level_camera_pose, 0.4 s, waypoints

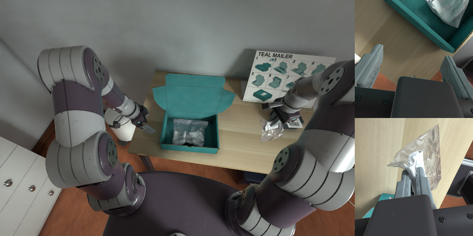R 425 593 369, 6 100 5, 24 4 -97, 10. L -141 648 400, 35 92 15, 39 0 -92, 94. Base. Camera 1534, 0 83 55, 100 0 0
R606648342506600505524504403010 L465662350535592515539500408094 B500500500

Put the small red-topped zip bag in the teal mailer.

R574646347507599511566504425007
